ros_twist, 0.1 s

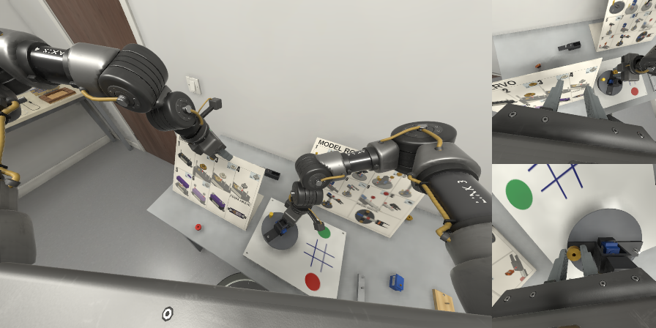R 391 -153 87, 0 -1 -100, -76 65 -1, 24. L 479 106 355, 33 -38 -86, -76 -65 0, 40. Base. Head 5 50. Camera 126 7 726, 64 6 -77, 9 -100 0

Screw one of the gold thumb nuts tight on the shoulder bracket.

right_twist: {linear: {x: 0.001, y: -0.010, z: -0.002}, angular: {x: 0.00, y: 0.00, z: -0.46}}
right_gripper: {position: 0.034}
left_twist: {linear: {x: 0.000, y: 0.000, z: 0.000}, angular: {x: 0.00, y: 0.00, z: 0.00}}
left_gripper: {position: 0.040}
cmd_vel: {linear: {x: 0.000, y: 0.000}, angular: {z: 0.00}}
head: {pan: 0.00, tilt: 0.00}
